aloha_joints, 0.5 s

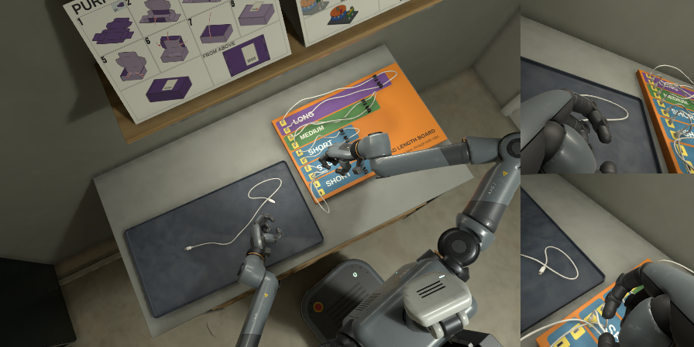R joints 79 95 -89 135 79 -39 57, 495 -180 158, -21 28 -93, 96 21 -15, 6, tips 17 30 108, 25 62 109, 6 44 75, -13 40 67. L joints 23 74 -56 128 43 -16 95, 485 79 84, -12 -84 -53, -98 2 19, 10, tips 17 -28 107, 26 -64 109, 6 -44 75, -13 -40 67. Torso joints 648. Base. Camera 286 218 1508, 25 -14 -96, -63 -77 -5
[0.401, 1.297, -0.980, 2.226, 0.755, -0.285, 1.665, 0.10, 0.017, -0.028, 0.107, 0.026, -0.064, 0.109, 0.006, -0.044, 0.075, -0.013, -0.040, 0.067, 1.382, 1.663, -1.562, 2.351, 1.381, -0.674, 1.000, 0.06, 0.017, 0.030, 0.108, 0.025, 0.062, 0.109, 0.006, 0.044, 0.075, -0.013, 0.040, 0.067, 0.648, 0.000, 0.000, 0.000]

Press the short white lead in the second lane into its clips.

[0.402, 1.297, -0.981, 2.225, 0.756, -0.283, 1.663, 0.11, 0.017, -0.028, 0.107, 0.026, -0.065, 0.109, 0.006, -0.044, 0.074, -0.013, -0.040, 0.066, 1.278, 1.551, -1.584, 2.464, 1.119, -0.860, 1.781, 0.07, 0.017, 0.030, 0.107, 0.025, 0.062, 0.110, 0.006, 0.044, 0.075, -0.013, 0.040, 0.066, 0.648, 0.000, 0.000, 0.000]
